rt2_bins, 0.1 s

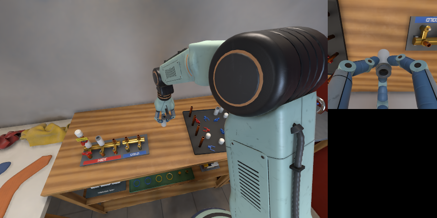R 473 114 1055, -1 0 -100, 50 87 0, 20, tips 0 -15 146, 16 10 145, -17 11 146. Base. Head -11 45. Camera 50 195 1561, 69 -13 -71, -18 -98 0

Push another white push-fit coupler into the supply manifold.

0 128 146 127 127 128 128 197 128 128 128 128 128 128 128 128 128 128 128 128 128 128
